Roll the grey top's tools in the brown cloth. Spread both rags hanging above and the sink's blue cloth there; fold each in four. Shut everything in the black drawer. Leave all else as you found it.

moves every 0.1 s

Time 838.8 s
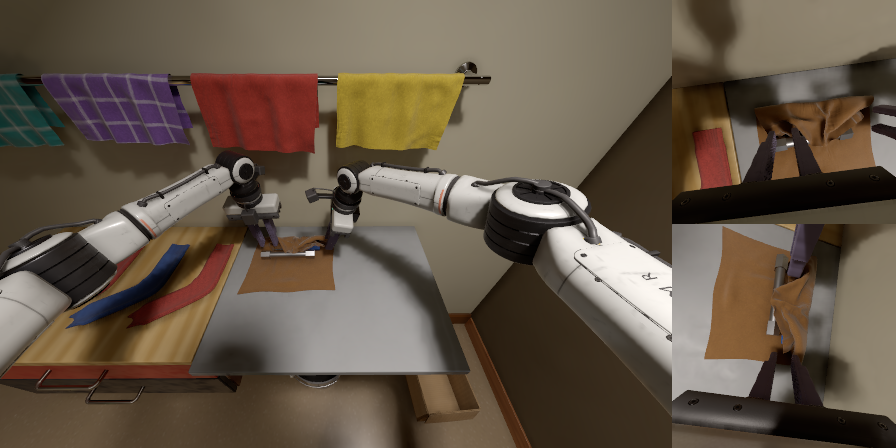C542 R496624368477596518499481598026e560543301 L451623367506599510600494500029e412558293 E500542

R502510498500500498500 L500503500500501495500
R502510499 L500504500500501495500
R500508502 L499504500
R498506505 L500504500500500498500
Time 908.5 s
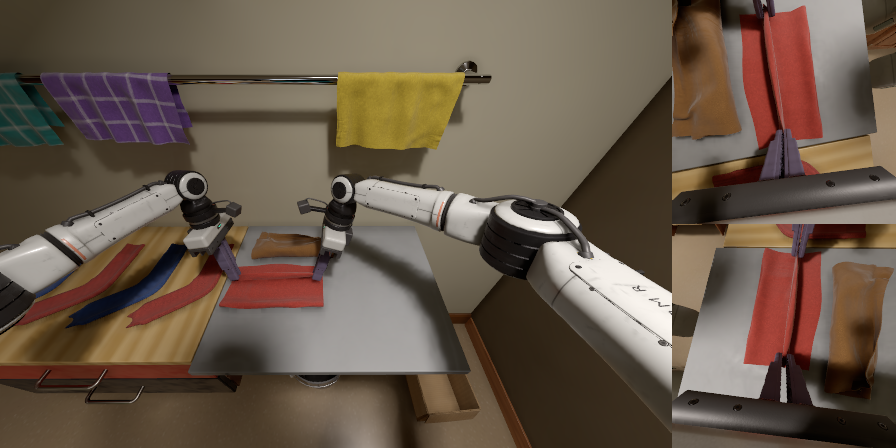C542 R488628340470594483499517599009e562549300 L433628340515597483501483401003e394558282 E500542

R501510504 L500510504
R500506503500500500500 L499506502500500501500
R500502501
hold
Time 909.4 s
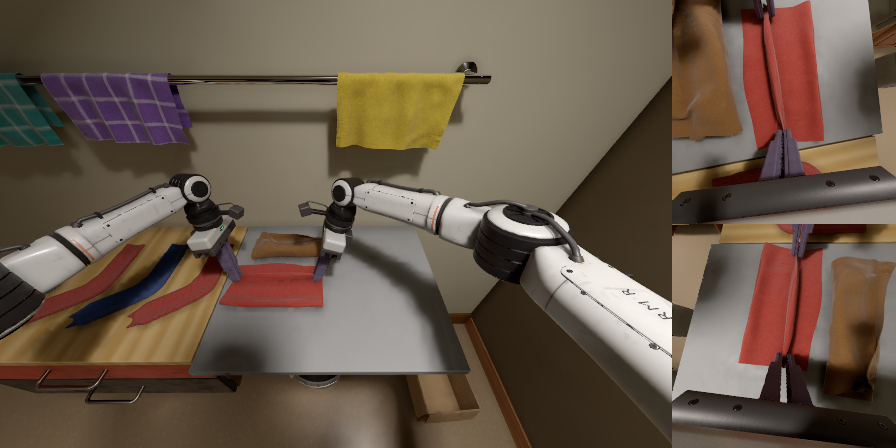C542 R488630341470594483500517598009e560551300 L433629341514598483501483402003e395559283 E500542

R500498502500500501514 L500499502500500500520
R500498502 L500499503501500500500
R500498502501500500525 L500499502501500500531
R500498502 L500499502
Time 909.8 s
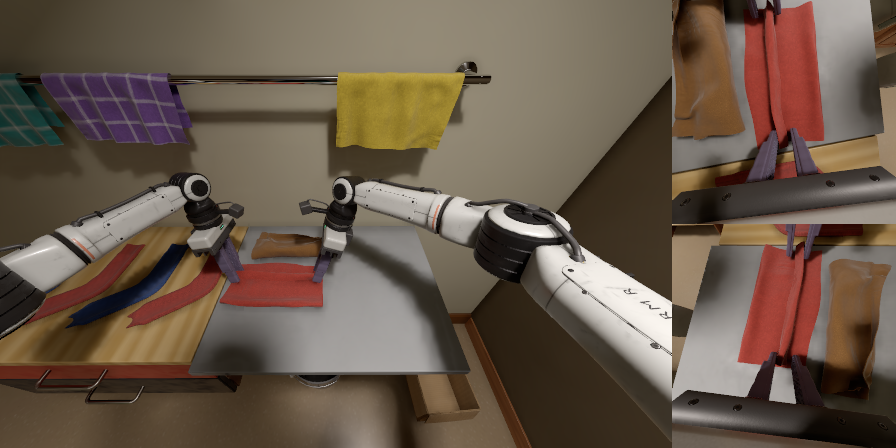C542 R488629342469594484499517599034e560551300 L433629342514598484501483401033e395559283 E500542

R500498502501500500517 L501498502500500500521
R500499502 L501498502501500500500
R500498503 L500498502
R499496504502500500500 L500497504502500500500
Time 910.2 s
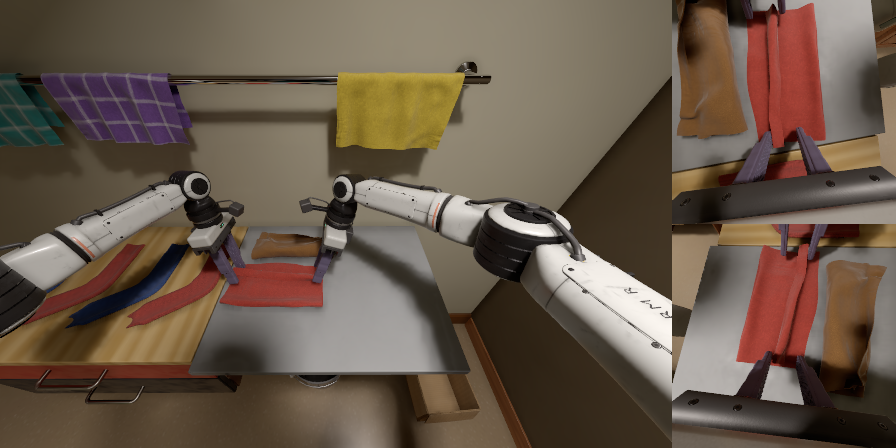C542 R488628344469594485500516599045e560550300 L433628343514598485501485401045e396558283 E500542

R499495505504499500503 L500495506504501500503
R500494505505500500500 L500493506505500500500
R500493506505500499500 L500493506505500500500
R500493506505500499500 L500493506504500500500
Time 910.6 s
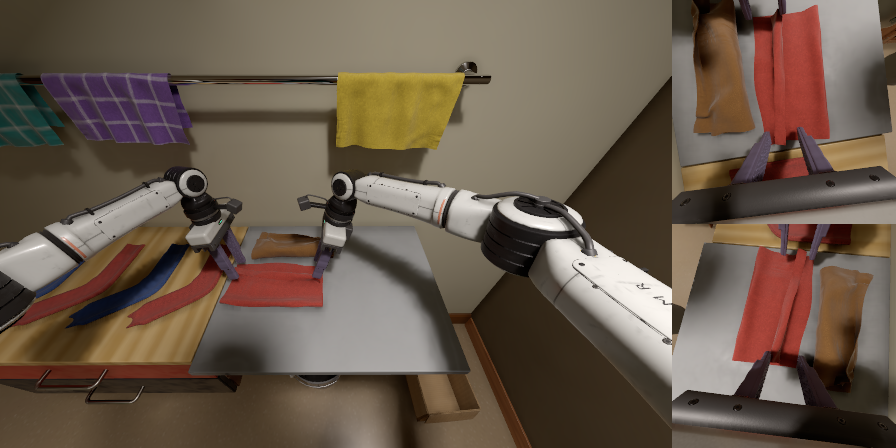C542 R488625346470595492499508600048e562548301 L433625345514599492501492400048e394558282 E500542

R499493505504500499500 L500493506504500500500
R501491504504500499500 L500491504505500500500
R501488503505500499503 L499488502505500500503
R502486502506500499500 L499486502505500500500
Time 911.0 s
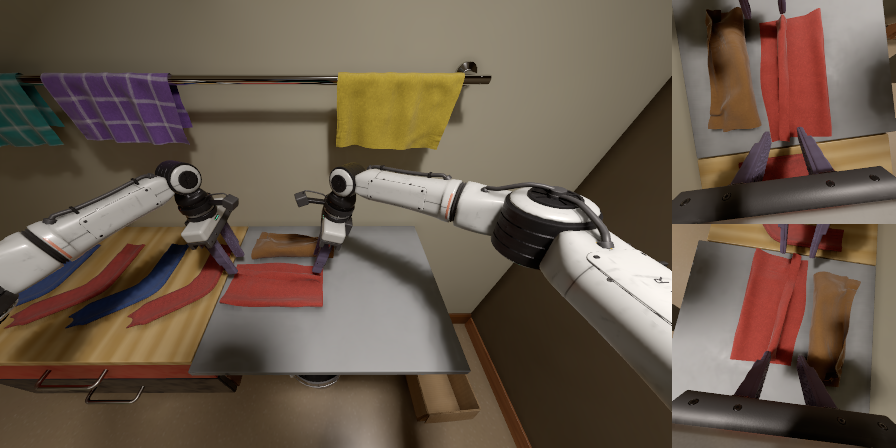C542 R488621348471596499499501600048e564545301 L433621347514599499501499400048e391556280 E500542

R501486502505500498500 L499486502505500500500e490492493
R501486502505500498500 L499486502505500500500
R501488501505500499500e505487501 L499487502505500500503
R501492501 L500492501503500500500
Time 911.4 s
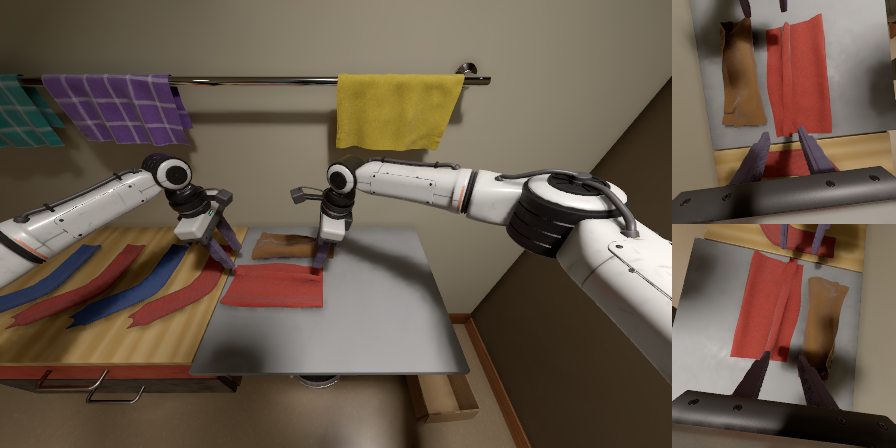C542 R489616348473596507499493600051e567541301 L433616348514599507501507400051e387554278 E500542

hold
hold
hold
hold
hold
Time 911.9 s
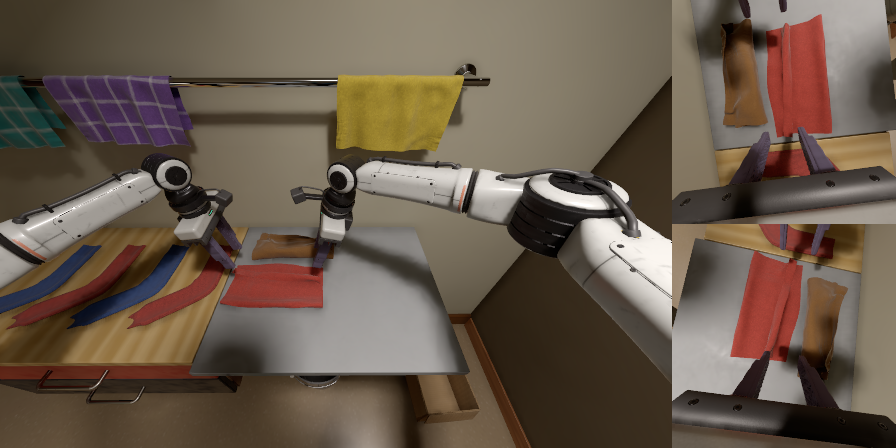C542 R489616348473596506499493600051e568540301 L433616348514599507501507400051e387554278 E500542

R497503494499500499487 L504503494499500499486
R494505487498500499474 L508505488498500499474
R493506484498500499500 L510506486498500499500
R494506485498499499462 L510506486498500499463
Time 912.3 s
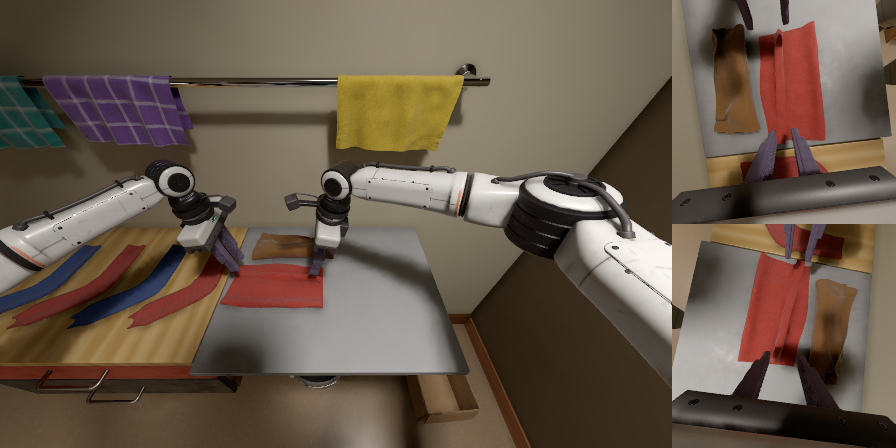C542 R486618343475597504499496600045e567541301 L436618343515599504501504400017e386555276 E500542

R493506485498499499500 L510506486498500499500
R493506485497500499473 L510505486498500499494
R493506484 L510505486497500499500
R493506485498500500500 L510506487497500499500
